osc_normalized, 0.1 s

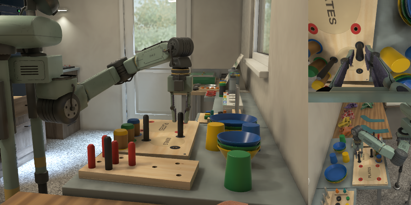R 646 14 95, 0 0 -100, 96 -26 0, 30. Base. Camera 501 -1106 351, 5 98 -18, 100 -5 -1

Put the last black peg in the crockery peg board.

[0.000, 0.000, 0.035, 0.000, 0.000, 0.000, 0.50, 0.000, 0.000, 0.000]
